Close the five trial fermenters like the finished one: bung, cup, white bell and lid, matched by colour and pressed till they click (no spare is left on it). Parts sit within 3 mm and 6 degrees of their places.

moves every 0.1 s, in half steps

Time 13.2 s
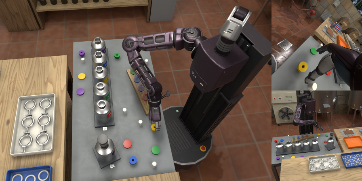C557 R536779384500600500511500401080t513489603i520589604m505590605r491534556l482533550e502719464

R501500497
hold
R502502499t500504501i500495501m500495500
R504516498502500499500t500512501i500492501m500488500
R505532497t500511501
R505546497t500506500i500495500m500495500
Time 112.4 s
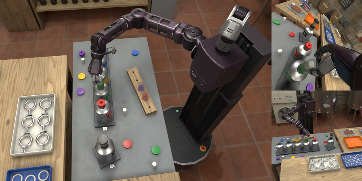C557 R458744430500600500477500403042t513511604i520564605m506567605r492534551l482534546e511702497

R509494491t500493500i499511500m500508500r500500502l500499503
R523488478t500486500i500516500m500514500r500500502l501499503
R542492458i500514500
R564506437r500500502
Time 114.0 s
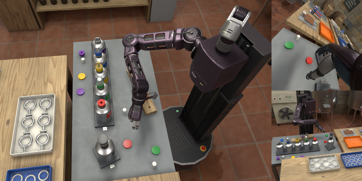C557 R512767376500600500477500403070t513497604i520581605m506581605r492533555l482533550e502718467

R574554426
R575558428e520552414
R571562430
R571564430
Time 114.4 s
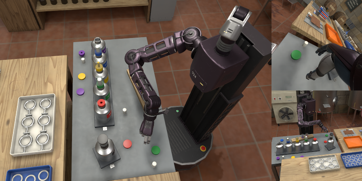C557 R527780362500600500477500403070t513497604i520581605m506581605r492533555l482533550e506729449

R565566437
R555562448
R540554462
R525542477
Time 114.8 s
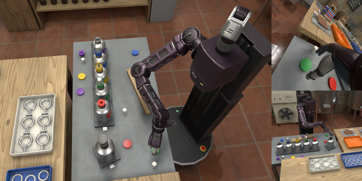C557 R537792352500600500477500403070t513497604i520581605m506581605r492533555l482533550e514739437

R515528489
hold
R502502499
hold
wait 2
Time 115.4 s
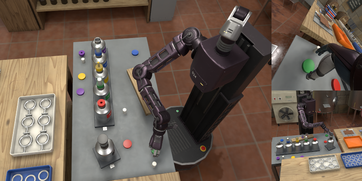C557 R538795351500600500477500403070t513497604i520581605m506581605r492533555l482533550e517741436

R500524500t500505500i500495500m499495500
R499548498e513514499
R500552500t500505500i500495500m500495500
R500540500t500505500i500495500m500495500
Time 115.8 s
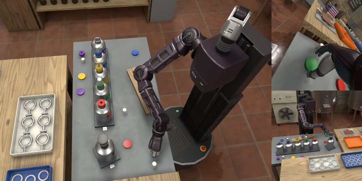C557 R538802351500600500477500403061t513502604i520576605m505576605r492533555l482533550e519743435

R500522500t500505500i500495500m500495500
Rt500505500i500495500m500495500
Rt500505500i500495500m500495500
Rt500504500i500495500m500495500
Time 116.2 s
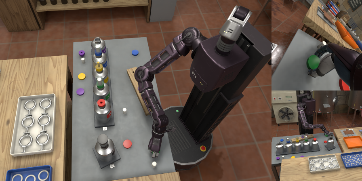C557 R537805351500600500477500403049t513508605i520570605m505570605r492533555l482533550e520745436

Rt500504500i500495500m500495500
Rt500504500i500495500m500495500
Rt499500500i499500500m500499500
Rt500509499i499497500m500497499r500500499
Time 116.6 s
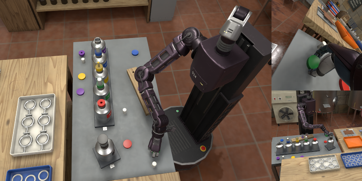C557 R537804351500600500477500403045t512509605i520566605m505567606r492533555l482533550e520745436

Rt501517498i499494499m500493498r500500498l500500498
Rt502523496i499490498m500490497r500500497l501500498
hold
R501486502t502522496i499488498m500488497r500500498l501501498
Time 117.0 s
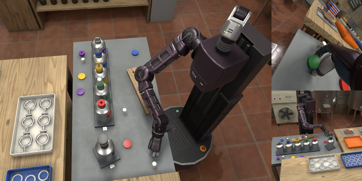C557 R538804351500600500477500403042t513511604i520566605m505566605r492533553l483533548e520745436

R500462504r500500498
R492436517t501522496r500500498l500500498
R481418535
R471410551i499489499r500500498l500500498e450446550
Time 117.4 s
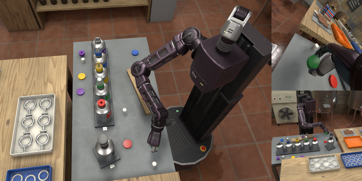C557 R535791356500600500477500403042t513511604i520565605m505566605r492533551l482533546e514740440

R462412562
R459418568
R454424572r500501498l500501498
R448428573
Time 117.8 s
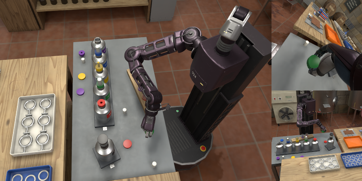C557 R525774370500600499477499403042t513511604i520565606m505566605r492534548l482534544e506728454

R444432574
R441434573
R440440574r499501499l500501500e495432588
R435442574
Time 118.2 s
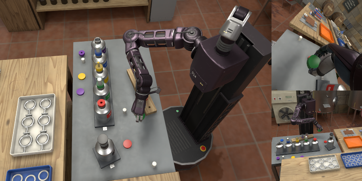C557 R513761386500600499477499403042t513511604i520565606m505566605r492535547l482535543e503716472

R435446574
R432448573
R428452573
R425454572
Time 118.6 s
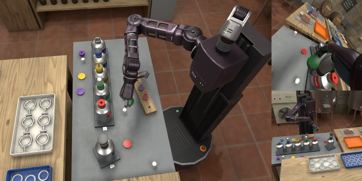C557 R498750401500600499477499403042t513511604i520565606m505566605r491535547l482535543e506705489

R423458571
R419462568
R418466566
R416470565
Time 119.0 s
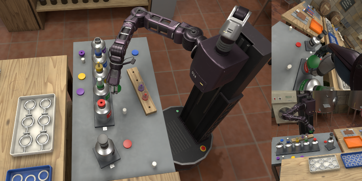C557 R480743416500600499477499403042t513511604i520565606m505566605r491535547l482535543e511701498

R413474564
R415480559
R421488552e495490494
R436496538
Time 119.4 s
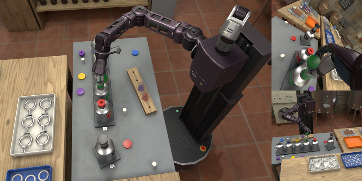C557 R463739427500600499477499403042t513511604i520565606m505566605r491535547l482535543e512699499

R454504525
R477508513
R492506506
R500500500
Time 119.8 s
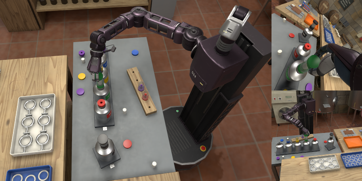C557 R458741430500600500477500403042t513511604i520565606m505566605r491535547l482535543e510700497

hold
hold
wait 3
R508510498505500515500
R513520499508500527500
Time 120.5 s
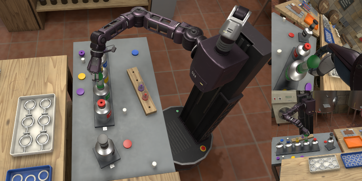C557 R458741430496600501477500403042t513511604i520565606m505566605r491535547l482535543e511700498

R509516500506500522500
R500508500
R496506500498500496500
R497506499497500488500
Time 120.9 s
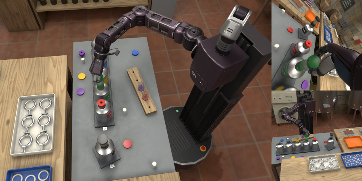C557 R458744430488599503477500403042t513511604i520565606m505566605r491535547l482535543e512700500

R499508498496500482500
R499510498495500480500
hold
R501500497498500496500
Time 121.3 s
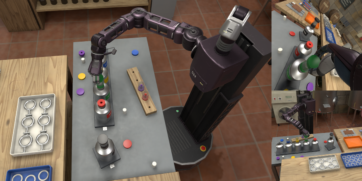C557 R458746430499600500477500403042t513511605i520565606m505565605r491535547l482535543e511701498

hold
hold
Rt501512499i500495499m500495499
Rt500501500i500501500m500500501
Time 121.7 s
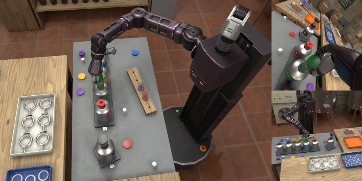C557 R458746430500600500477500403042t513510605i520565605m505566605r491535547l482535543e511701497

R502500499t500498500i500502500m500502500
Rt500496500i500504500m500504500
Rt500494500i500509500m500508499r500500501l500500501
Rr500499505l501498504
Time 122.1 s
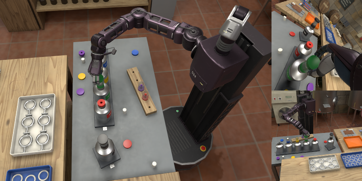C557 R458746430500600500477500403054t513505605i520572606m505572605r491535548l481535544e511701498

Rt500498500i500504500m500504500r500499504l500499503
Rt500501500l501498504
R502490499r500500502l500499503
R502472499502500499500
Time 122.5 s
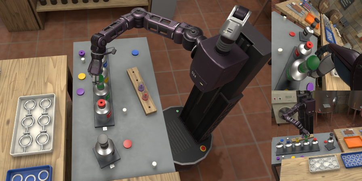C557 R458745430500600500477500403057t513504605i520574606m505574605r491534552l482533548e511701498

R498468481r500500502
R490484450r500500502l501500501
R488506441l501500501
R492524464r500500502
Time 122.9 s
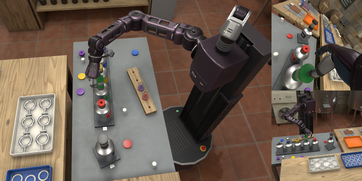C557 R456743422500600501477501403057t513505605i520574606m505574605r491534554l482533550e507701492

R500530491
R503532503
R502536504
Rt501502500
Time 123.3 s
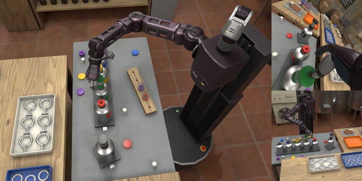C557 R457744421499600502477502403058t511503604i520574606m505574605r491534555l482533550e506702490

Rt502503501
Rt503503501
R500532504t503504501
R500528504t503501501i499503500m500503500
R500506504t503500501
